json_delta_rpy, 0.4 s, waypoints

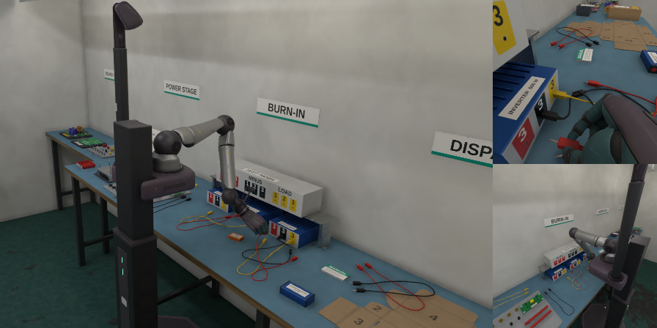R 431 -244 55, 55 -4 -83, -6 -100 0, 1, tips 15 35 124, 16 57 125, 7 45 63, -10 43 56, -22 42 51. Base. Camera -786 -1359 887, 66 69 -29, 73 -68 5

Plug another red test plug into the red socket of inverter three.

{"arm": {"position": {"x": 29.4, "y": 7.4, "z": -17.9}, "rotation": {"roll": 0.0, "pitch": 0.2, "yaw": -0.2}, "grip": 0.00, "thumb": {"thumb_x": 2.6, "thumb_y": 16.7, "thumb_z": -5.9}, "index": {"index_x": 2.7, "index_y": -15.9, "index_z": -6.2}, "middle": {"middle_x": 0.0, "middle_y": 0.0, "middle_z": -0.2}, "ring": {"ring_x": -0.3, "ring_y": 0.4, "ring_z": -0.2}, "little": {"little_x": 0.5, "little_y": 0.0, "little_z": -0.1}}, "base": {"forward": 0.0, "left": 0.1, "turn_left": 0.0}}
